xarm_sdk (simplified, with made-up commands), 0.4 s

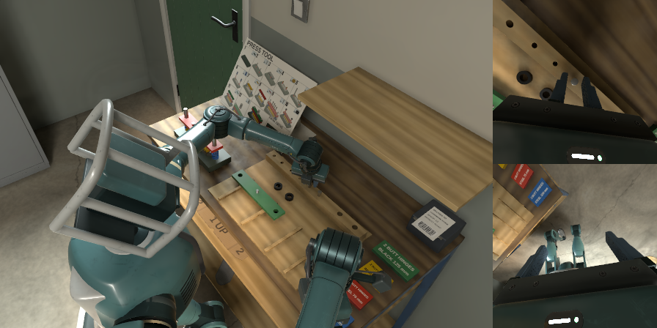R 375 -181 337, 0 0 -100, 0 -100 0, 110. L 536 379 65, 19 29 -94, 85 -53 1, 27. Base. Camera 194 -481 1055, 10 70 -71, 99 -14 0
right.set_servo_cartesian([374.7, -181.4, 336.9, 180.0, 0.0, 0.0])
right.set_gripper_position(850)
left.set_servo_cartesian([536.1, 378.5, 64.8, 179.6, -20.1, 58.0])
left.set_gripper_position(212)
base.move(0.0, 0.0, 0.0)

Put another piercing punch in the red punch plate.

left.set_servo_cartesian([536.1, 378.6, 64.7, 179.5, -20.1, 58.0])
left.set_gripper_position(3)
base.move(-0.1, 0.2, 0.0)
